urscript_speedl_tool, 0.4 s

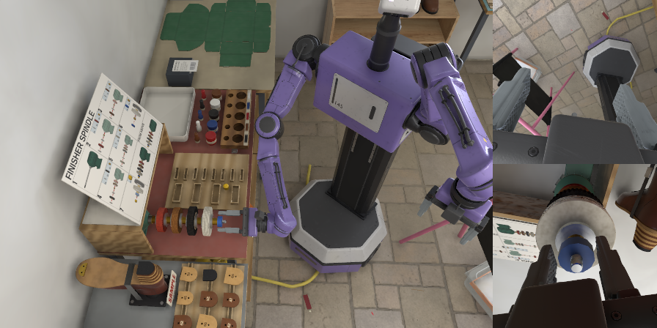R -130 1251 638, -100 0 5, -5 37 -93, 46. L 420 855 422, 0 100 0, -73 0 69, 94. Camera 1347, -3 82 57, 100 4 0

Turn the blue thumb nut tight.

speedl(in_tool([-0.002, 0.001, 0.000, 0.00, 0.00, -1.87]), a=5) # right
rq_move(131) # right
speedl(in_tool([0.000, 0.000, 0.000, 0.00, 0.00, 0.00]), a=5) # left
rq_move(0) # left
